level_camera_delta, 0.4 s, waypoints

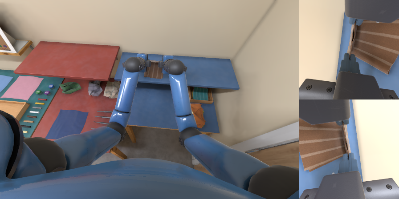R 79 549 595, -17 58 79, 3 -80 60, 3. L -15 549 605, 27 59 76, -9 80 -59, 3. Base. Camera 1755, 0 86 52, 100 0 0

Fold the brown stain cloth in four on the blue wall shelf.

R496519471505500499498 L497518470505500499501 B500500500
